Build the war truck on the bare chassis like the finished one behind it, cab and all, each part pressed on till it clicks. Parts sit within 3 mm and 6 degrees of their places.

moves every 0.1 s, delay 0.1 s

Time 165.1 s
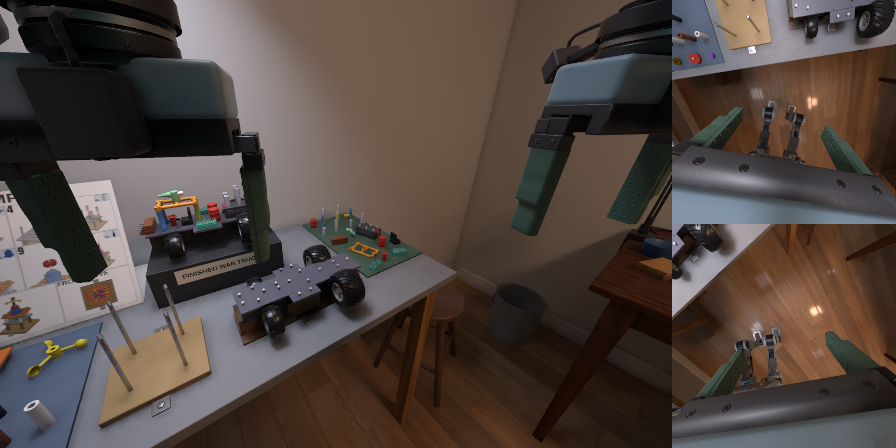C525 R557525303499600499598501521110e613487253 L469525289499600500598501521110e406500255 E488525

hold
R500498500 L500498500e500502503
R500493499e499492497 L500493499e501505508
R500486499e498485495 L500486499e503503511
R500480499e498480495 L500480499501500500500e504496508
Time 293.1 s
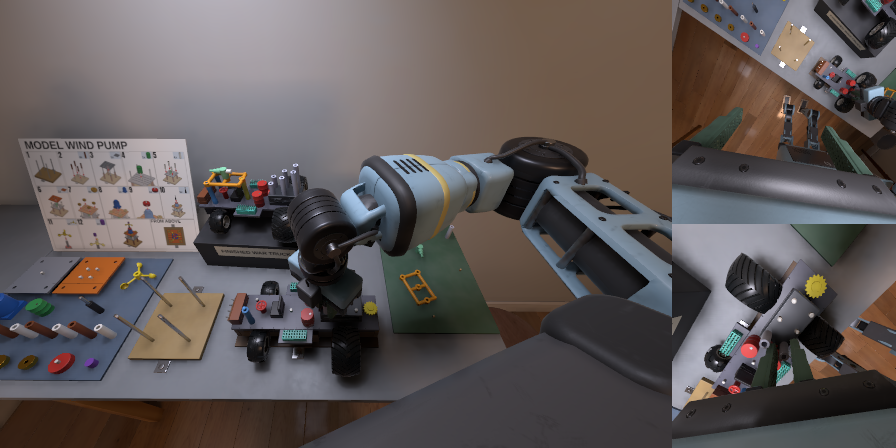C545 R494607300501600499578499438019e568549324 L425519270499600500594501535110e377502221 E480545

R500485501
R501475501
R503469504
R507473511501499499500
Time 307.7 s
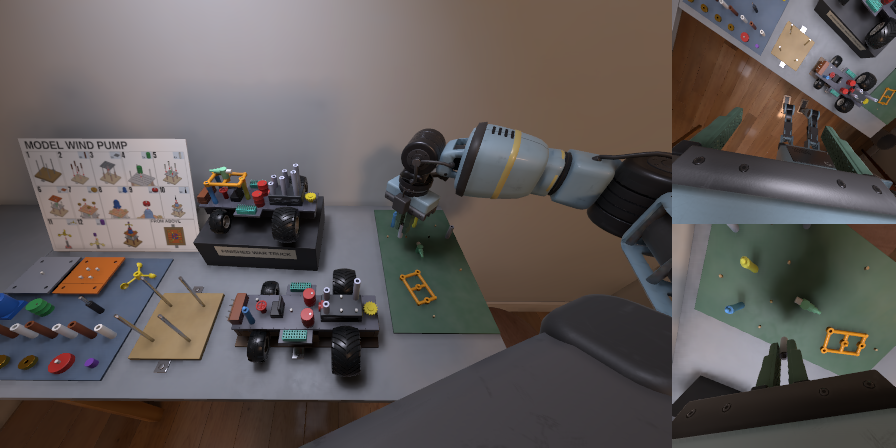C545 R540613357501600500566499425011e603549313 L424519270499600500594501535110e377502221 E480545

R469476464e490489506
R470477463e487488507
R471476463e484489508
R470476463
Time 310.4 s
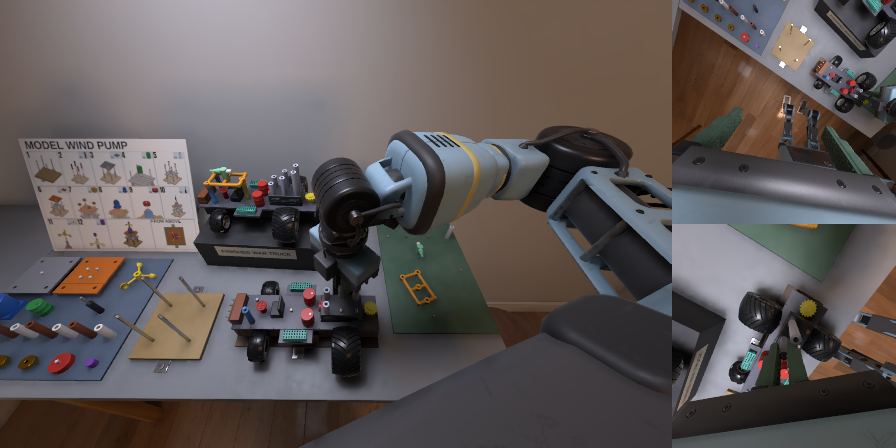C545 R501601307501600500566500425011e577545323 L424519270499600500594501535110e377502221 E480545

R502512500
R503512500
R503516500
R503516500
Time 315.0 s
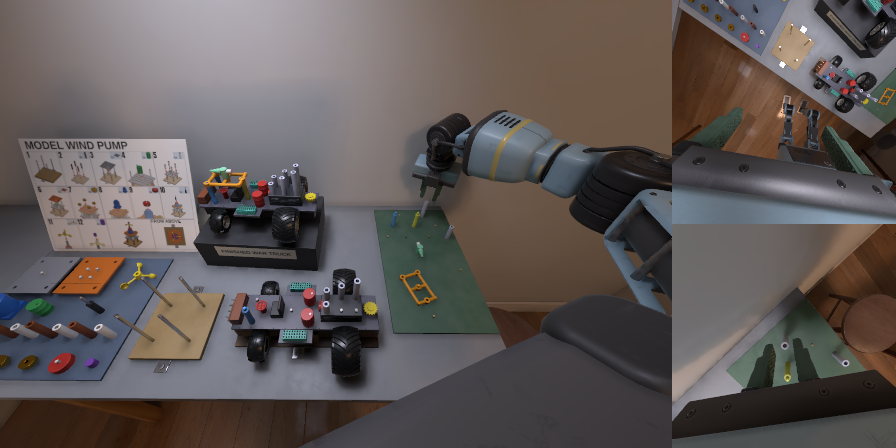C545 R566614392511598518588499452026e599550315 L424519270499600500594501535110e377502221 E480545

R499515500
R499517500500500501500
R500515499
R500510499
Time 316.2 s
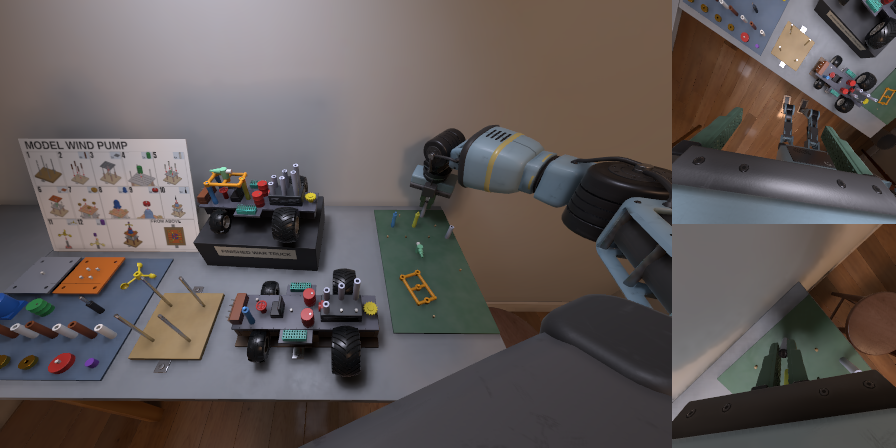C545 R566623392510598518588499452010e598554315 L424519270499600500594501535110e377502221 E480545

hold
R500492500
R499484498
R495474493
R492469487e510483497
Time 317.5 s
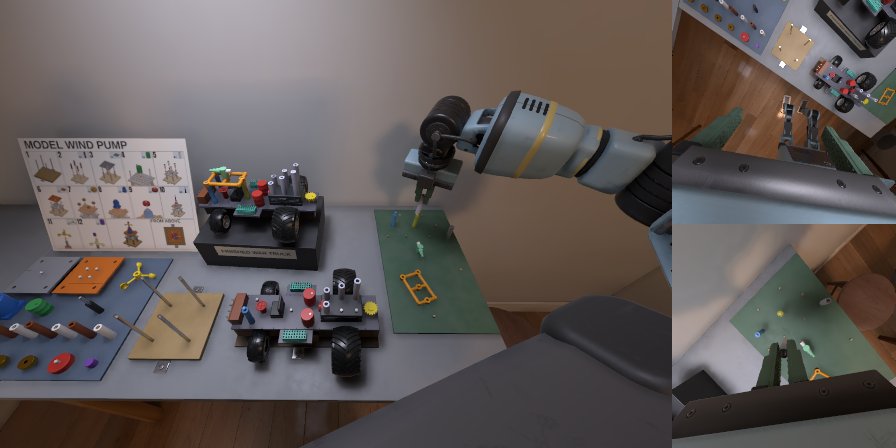C545 R551598367511598519588500452010e607543311 L424519270499600500594501535110e377502221 E480545

R472486457
R471486457e493492504
R470486457e490492506
R470486456e488491507
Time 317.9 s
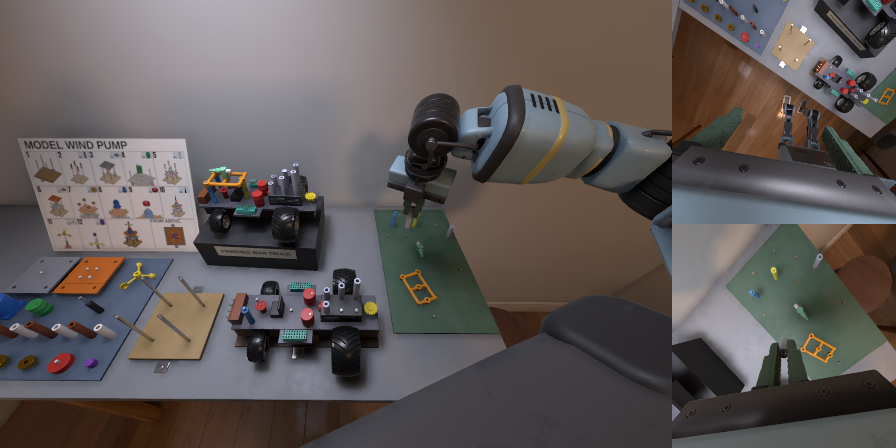C545 R539591348511598519588500452010e607541311 L424519270499600500594501535110e377502221 E480545

R471486456
R471485457
R471486457
R471486457
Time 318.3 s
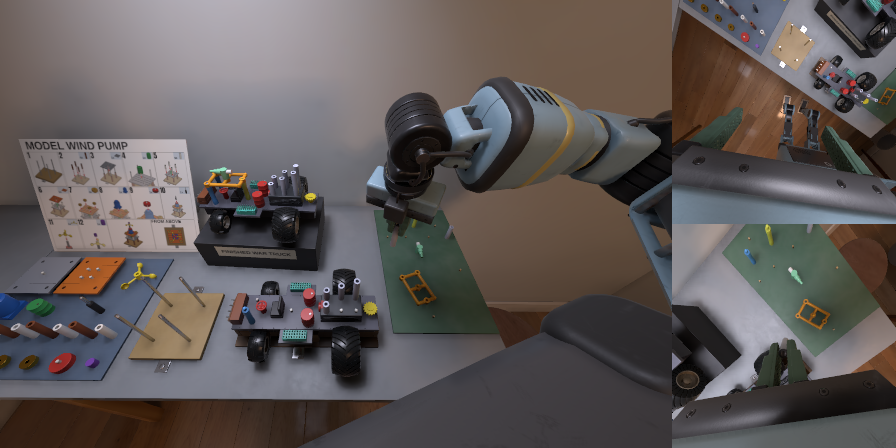C545 R526585329510598519588500452010e599538315 L424520270499600500594501535110e377502221 E480545

R471487456e467484511
R471488457e466475509
R474492461e466478507
R478498467e469489506
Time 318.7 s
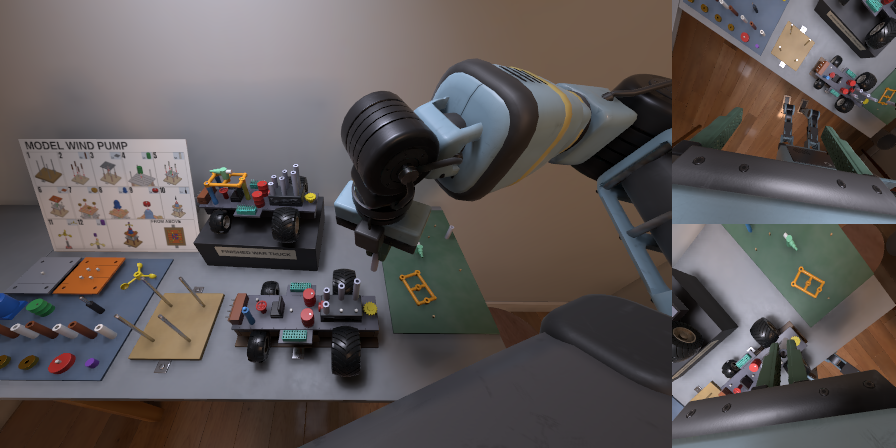C545 R514580310510598519588500452010e585530320 L424519270499600500594501535110e377502221 E480545

R485507477e477498505
R491517486e486506504
R496526494e493514504
R498530499e498517504
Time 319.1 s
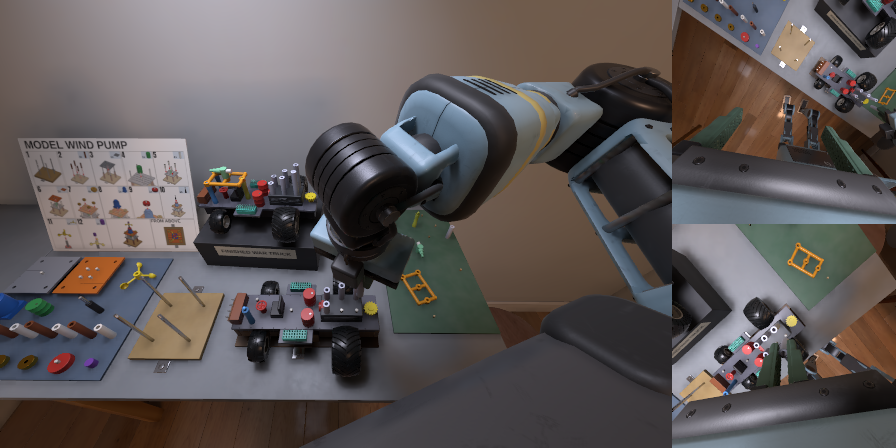C545 R509582301511598518588499452010e575528321 L424519270499600500594501535110e377502221 E480545

R500526501e498516502
R500517501e500509501
R500509500
hold
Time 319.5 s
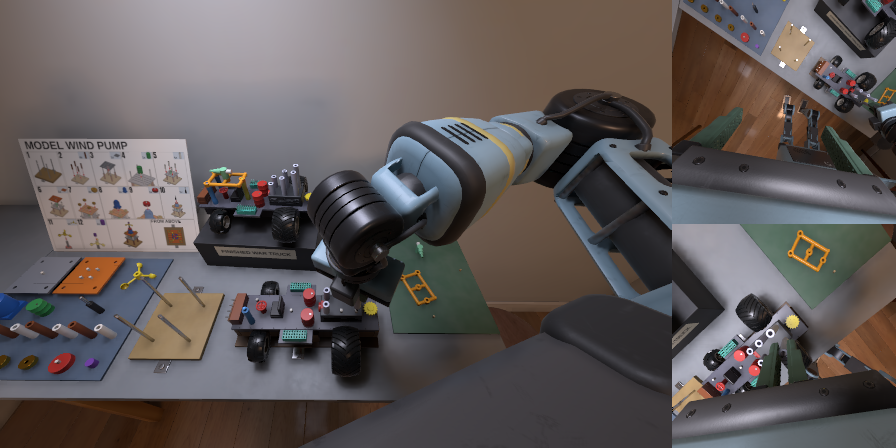C545 R508594301510598518588500452010e573534323 L424519270499600500594501535110e377502221 E480545

hold
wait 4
R500504500
R500507500
R500508500
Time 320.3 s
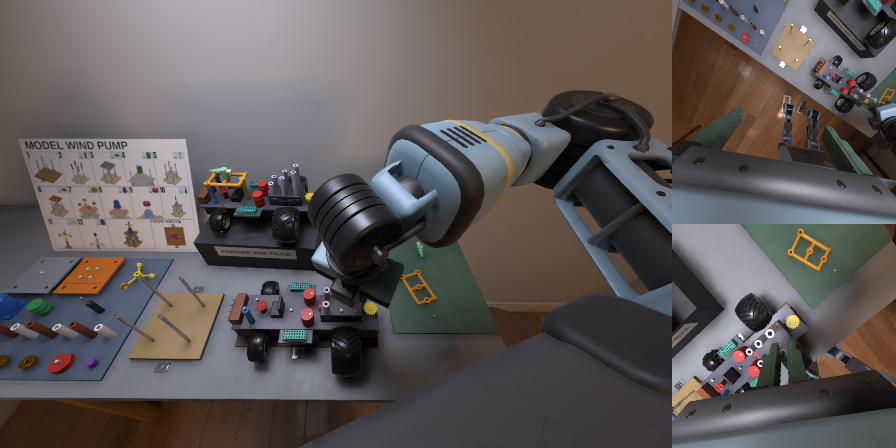C545 R508595301510598518588500452010e573535323 L424519270499600500594501535110e377502221 E480545

R500508501
R501509501
R502511501
R503512502
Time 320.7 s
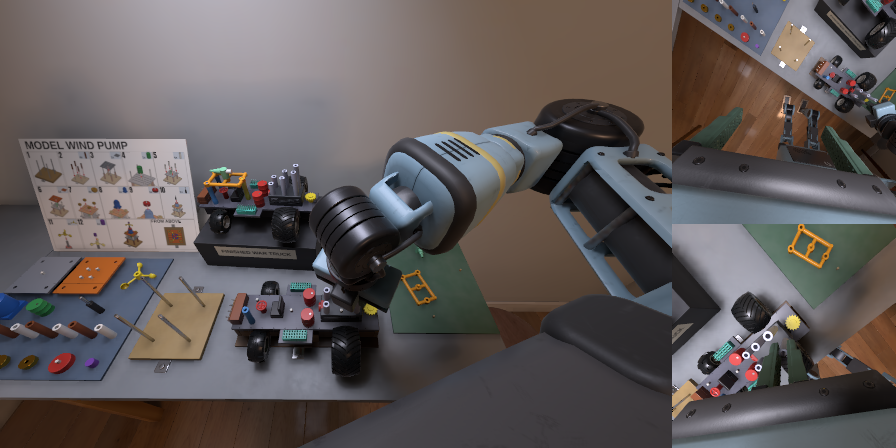C545 R508598301510598518588500452010e573537323 L424519270499600500594501535110e377502221 E480545

R504516502
R504516502
hold
hold
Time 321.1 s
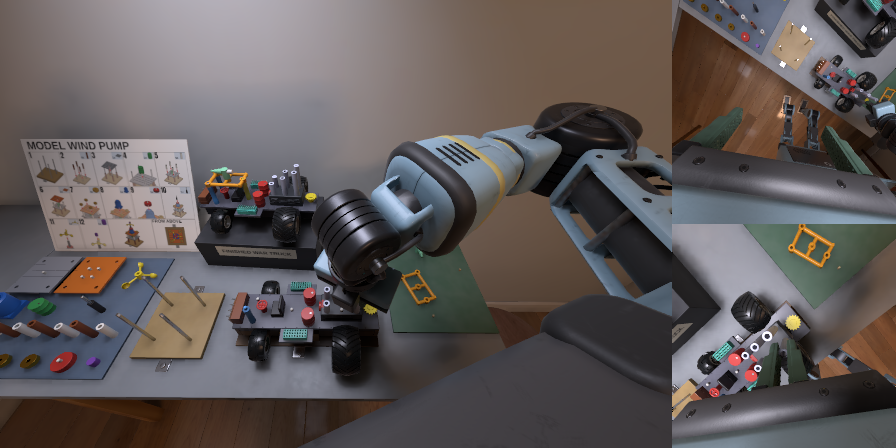C545 R508599301509598519588501452010e574538324 L424520270499600501594500535110e377502222 E480545

hold
R502509501
R501503500499500499510
R501501500500500499509
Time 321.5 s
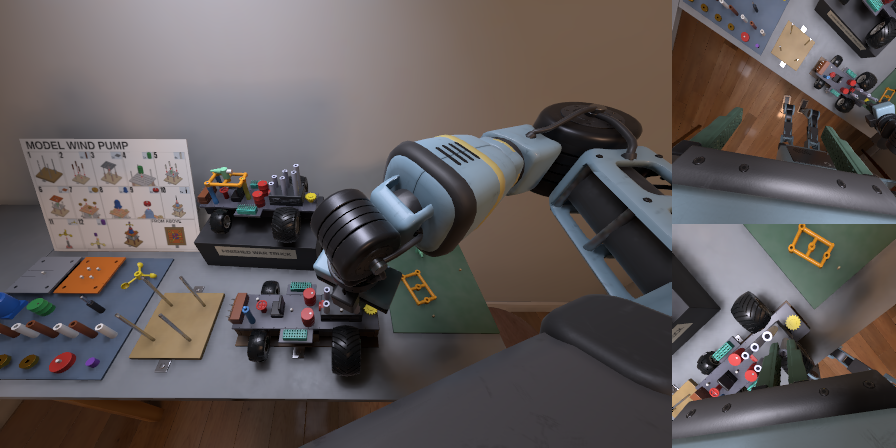C545 R508599301510598518588500452011e574538323 L424520270499600500594500535110e377502222 E480545

R500500500
hold
R499498500
R500492500
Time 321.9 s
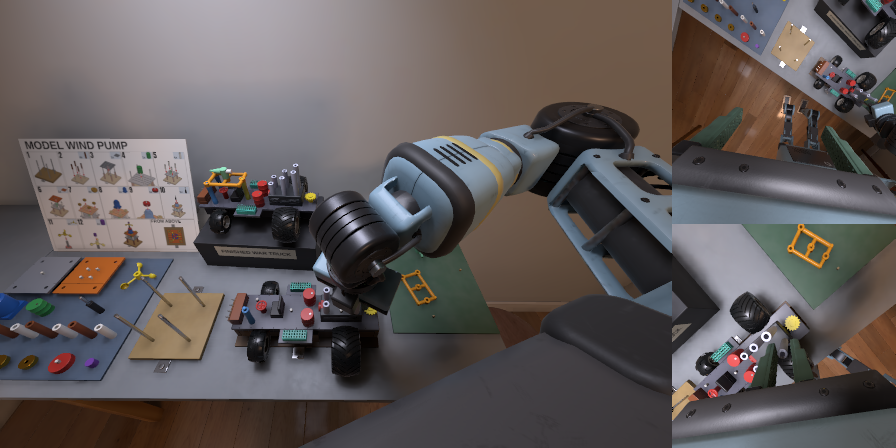C545 R508599300510598519588500452019e573538323 L424519270499600500594501535110e377502221 E480545

R500484500
R502475501
R505469504499501501500
R511473510e519484494
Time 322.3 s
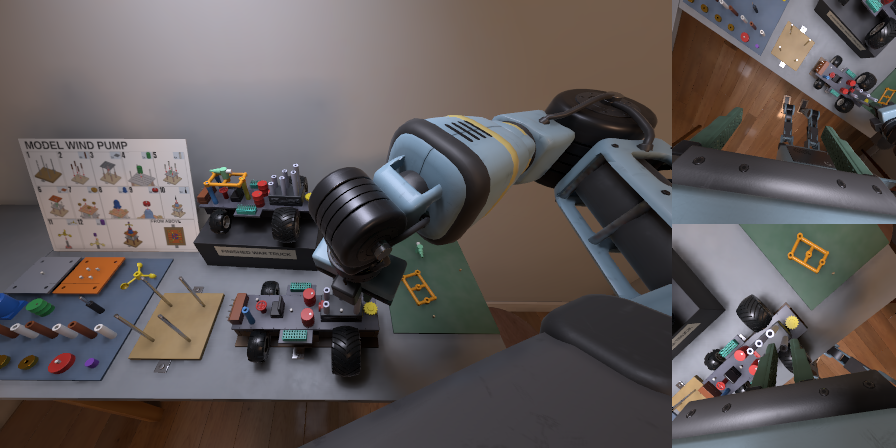C545 R509590301510598519588500452019e574534323 L424519270499600500594501535110e377502221 E480545

R518483517499502501507
R525493523498502501500
R530500527497503501500
R532507529498503501500
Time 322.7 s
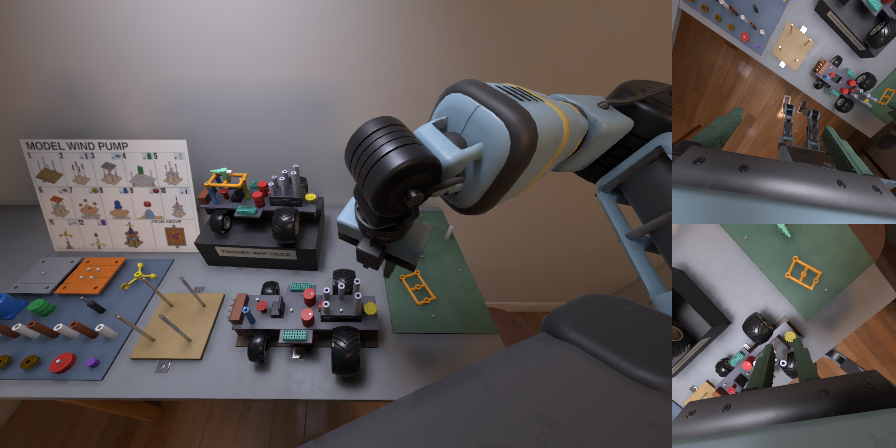C545 R517585309509598516586500450026e586531320 L424520270499600500594501535110e377502221 E480545

R532512530498503501500
R534515532498504501500
R536517534498504501500
R537518534498504501500
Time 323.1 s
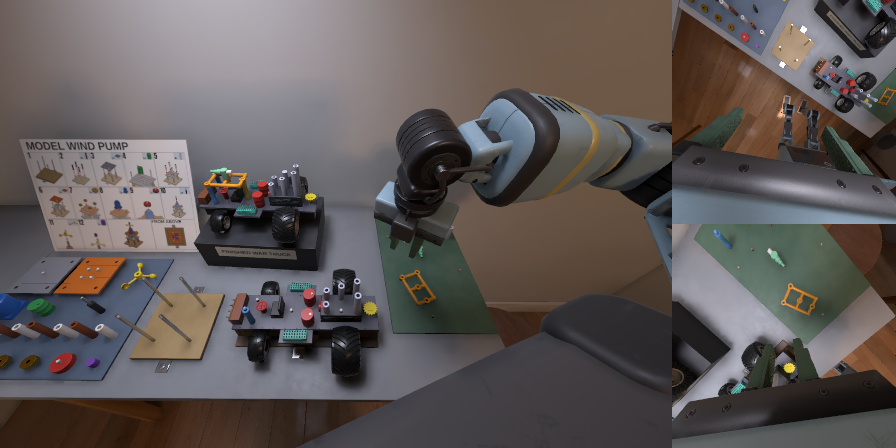C545 R532590323508599511583500445026e603537313 L424520270499600500594500535110e377502221 E480545

R537517534498504502500e528507481
R536516534498504502500e523506483
R536516534498504502500e517507486
R536516535498504502500e512505489
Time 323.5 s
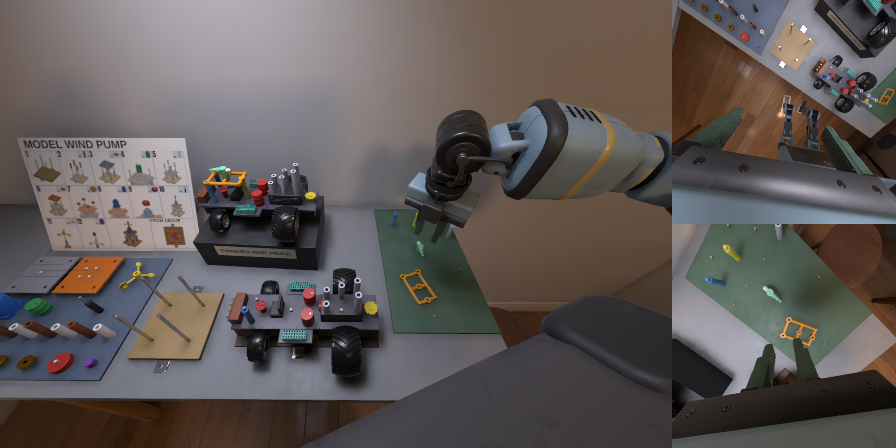C545 R548596338506600507580500440026e616540305 L425519270499600500594500535110e377502221 E480545

R537518535498504502500
R537517534498504502500
R536517534498504502500
R536516534498504502500
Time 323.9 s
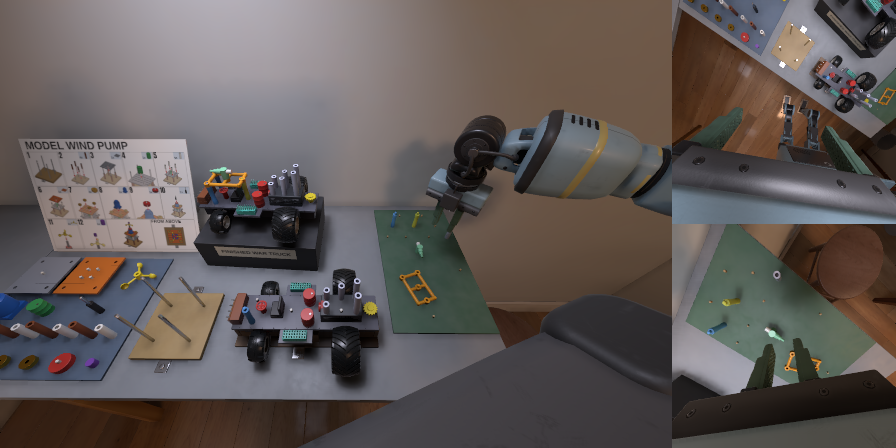C545 R564605354503600503576500435026e620544301 L424520270499600500594501535110e377502221 E480545

R535517533498503501500
R528520527499503501500
R520522520499502501500
R511520511500501500500
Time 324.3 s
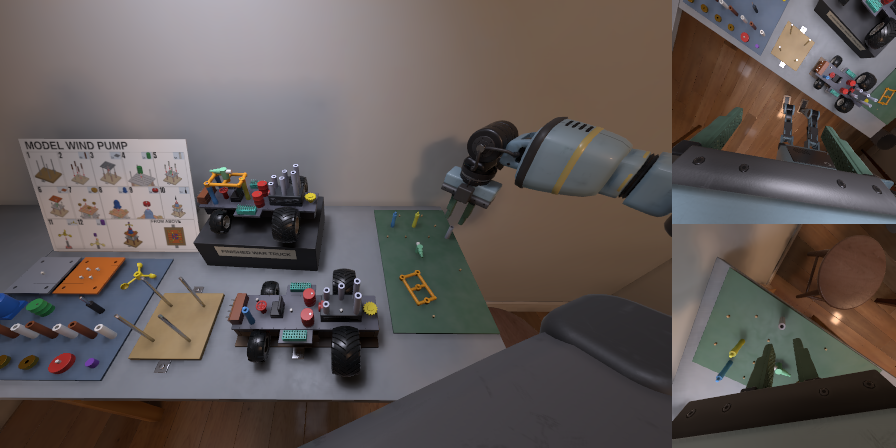C545 R578613367501600499573499432026e619546302 L424519270499600500594501535110e377502221 E480545

R504515505
R500508501
hold
hold
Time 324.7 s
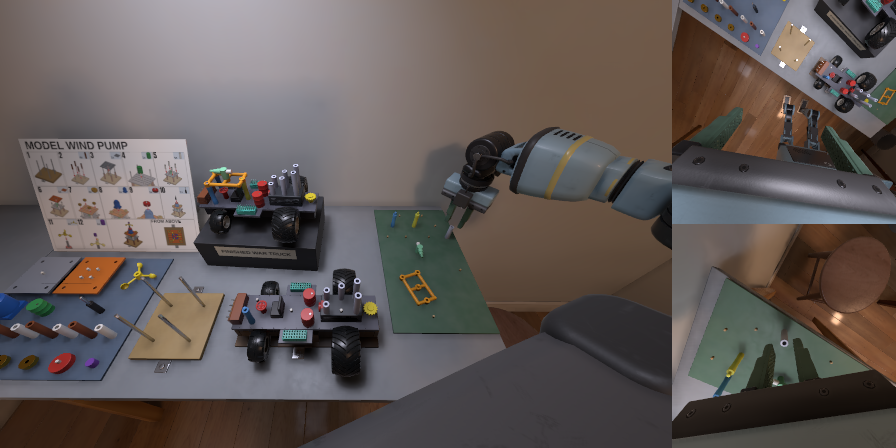C545 R580619369501600499573499431026e618549303 L424519270499600500594501535110e377502221 E480545

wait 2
R500504500
R500509500
R500514500
R500516500e497502503
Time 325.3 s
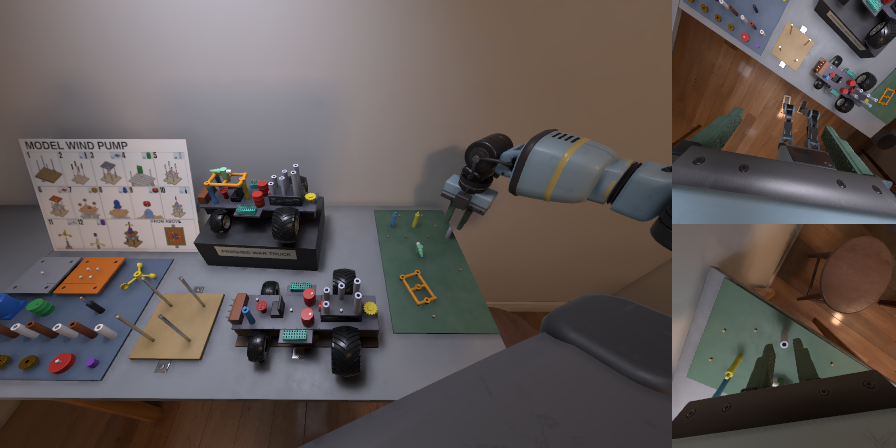C545 R580620369501600500573499431026e617549303 L424519270499600500594501535110e377502221 E480545

R500514500
R500509500
R500505500
hold
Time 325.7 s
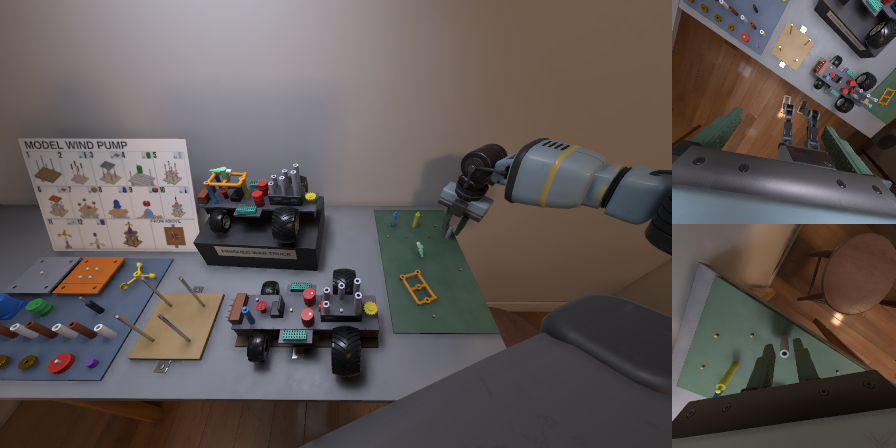C545 R579626369501600500573499431026e616550304 L424519270499600500594501535110e377502221 E480545

hold
R500500500500500500474
hold
hold
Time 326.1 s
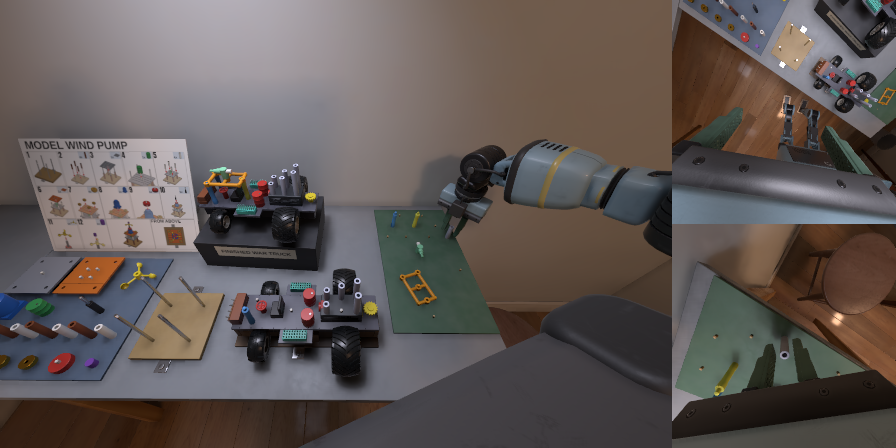C545 R579626369501600500573499431018e616550304 L424519270499600500594501535110e377502221 E480545

hold
hold
hold
R500493499
R499486498
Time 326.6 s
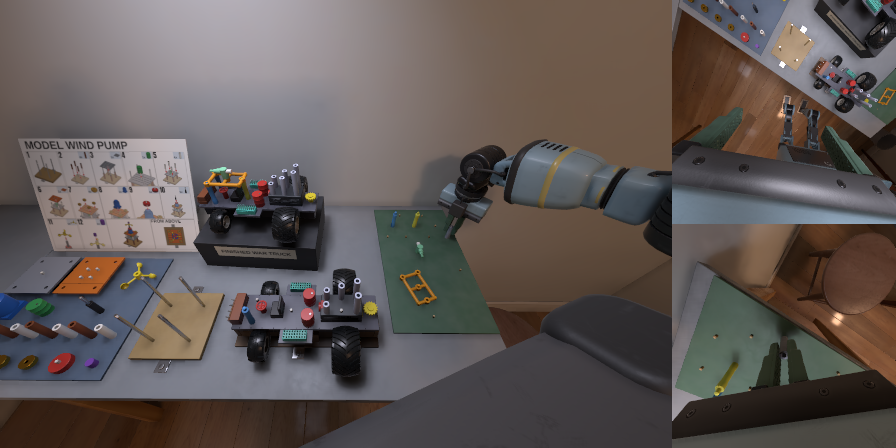C545 R580626369501600500573499431011e616550304 L424519270499600500594501535110e377502221 E480545

R494482495
R487482489
R478482481
R470482475
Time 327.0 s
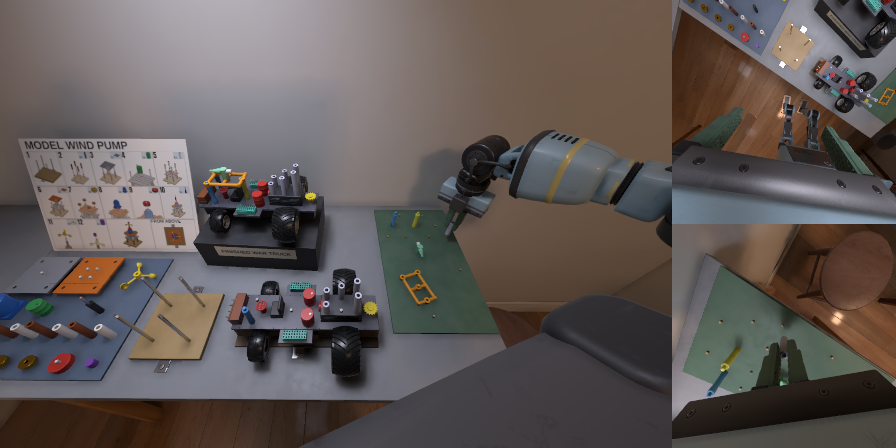C545 R575618365501600500573499431011e618548303 L424519270499600500594501535110e377502221 E480545

R466482471
R464481469499500501500
R462480469e497492503
R462481469e495491505
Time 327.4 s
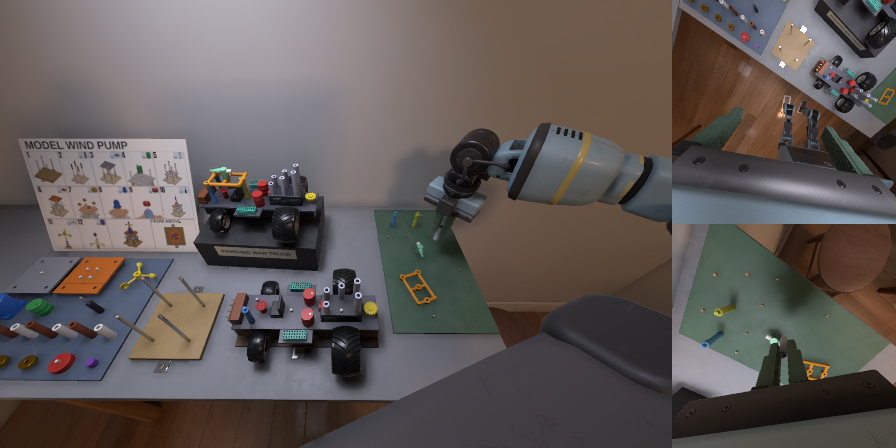C545 R561610352500600500573500431011e619546302 L424519270499600500594501535110e377502221 E480545

R463480468
R463480468
R463480469
R463481469
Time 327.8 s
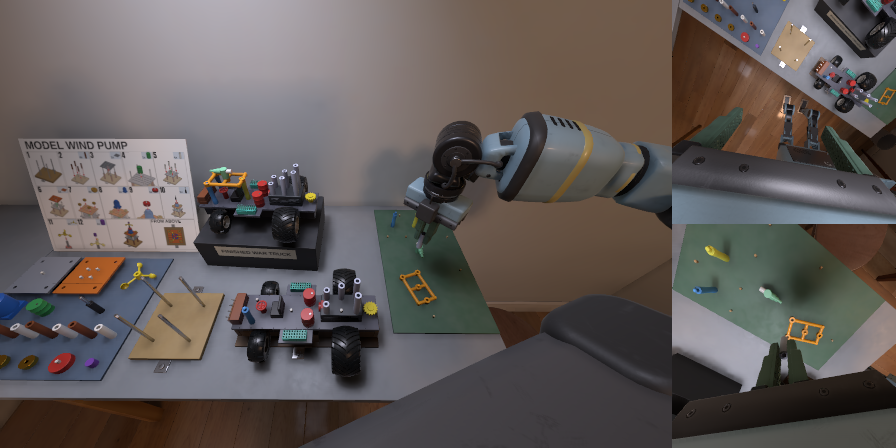C545 R544601338500600500573500431011e616543305 L424519270499600500594501535110e377502221 E480545

R463481469
R463481468e475488516
R462480468
R462480469
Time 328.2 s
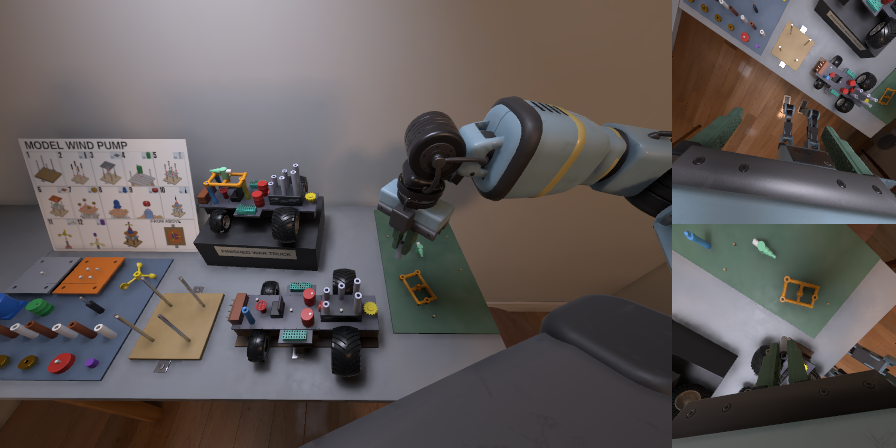C545 R530594326500600500573500431011e607540311 L424519270499600500594501535110e377502221 E480545

R463482469
R463484468
R463489469500500500500e458486513
R465497471
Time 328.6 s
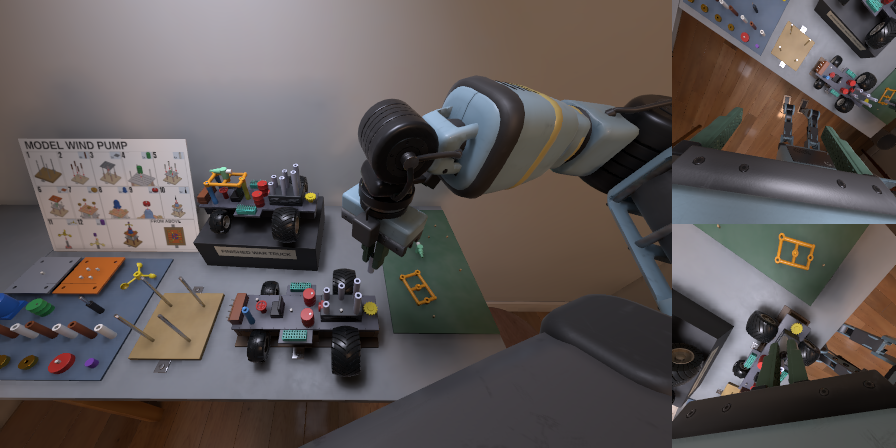C545 R512585310500600500573500431011e591535318 L424519270499600500594501535110e377502221 E480545

R473506477
R482515485
R490523492
R496528497
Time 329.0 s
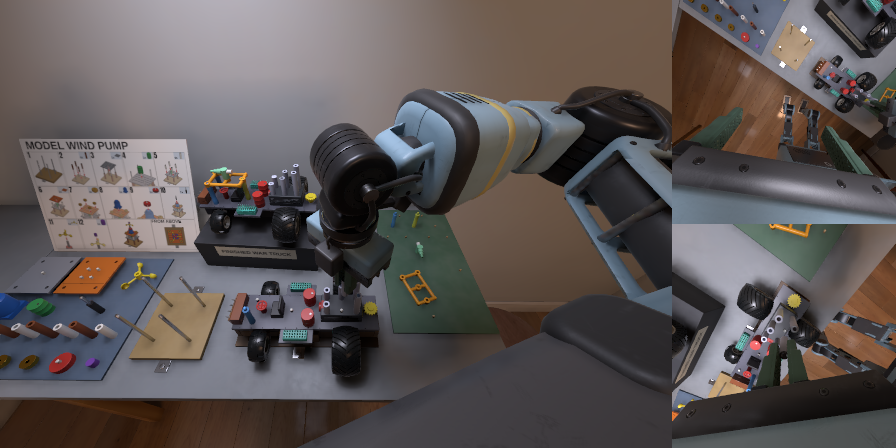C545 R501589301500600500573500431011e577534322 L424520270499600500594501535110e377502221 E480545

R499525499
R500517500
R500508500
hold
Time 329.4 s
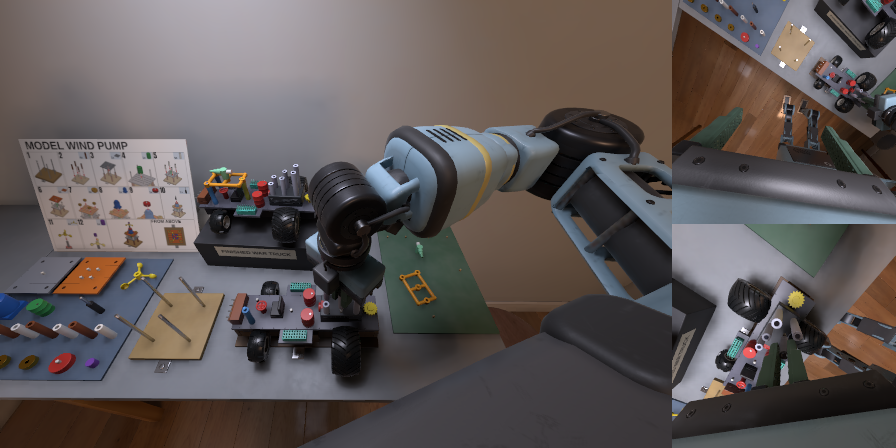C545 R501598300500600500573500431011e575539323 L424520270499600500594501535110e377502221 E480545

R500500500
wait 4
R500503500
R500506500
R500508500
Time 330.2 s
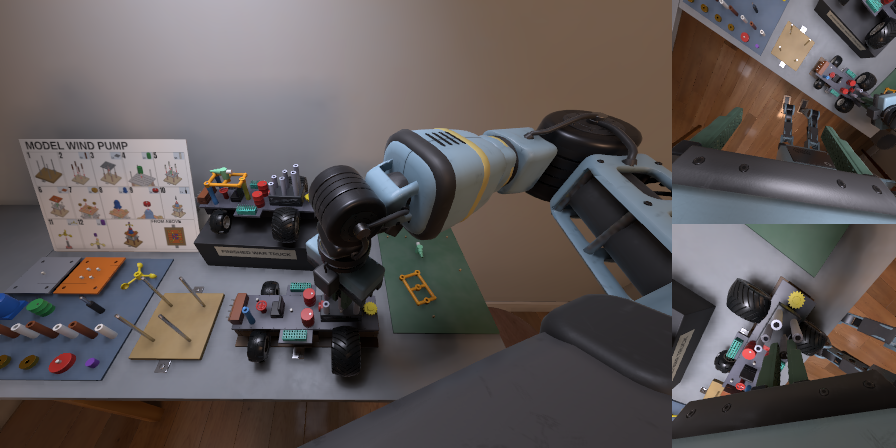C545 R501599300500600500573500431011e575540323 L424520270499600500594501535110e377502221 E480545

R500508500
R501509501
R502512501e501503500
R503513502
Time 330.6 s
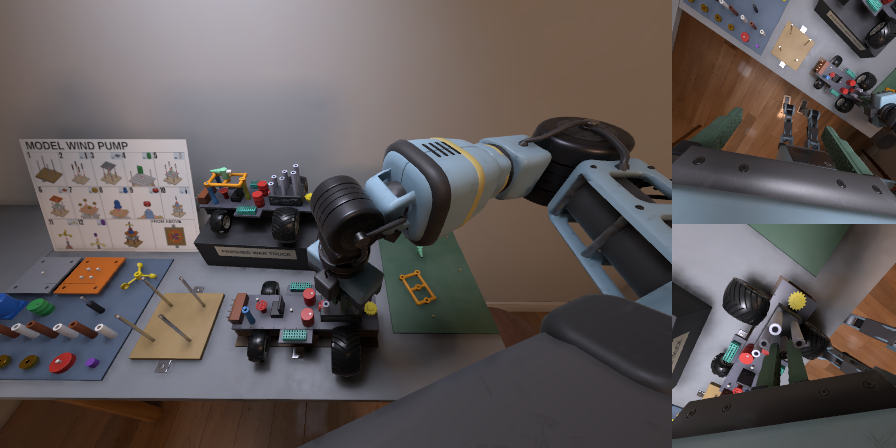C545 R501603300500600500573500431011e576542323 L424520270499600500594501535110e377502221 E480545

R503516502
R504516502
R504516503500501498500
hold
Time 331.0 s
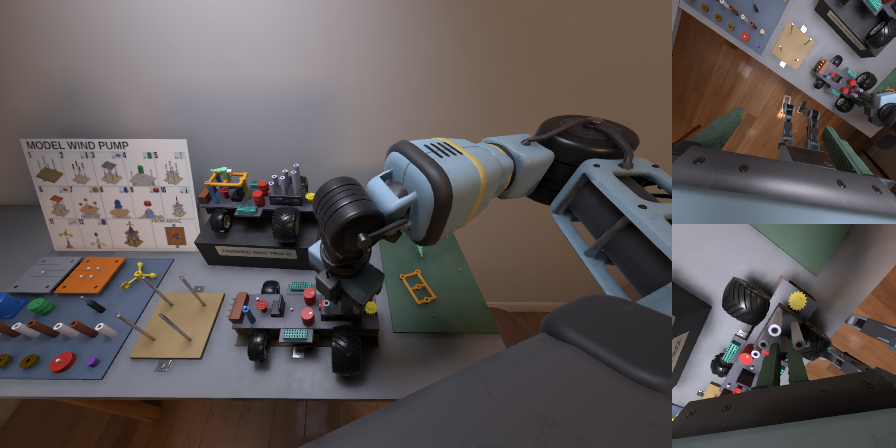C545 R501603301499600500573501431011e576542323 L424519270499600501594500535110e377502222 E480545

hold
R502508501
R501502501500500499510
R500501500500500499508
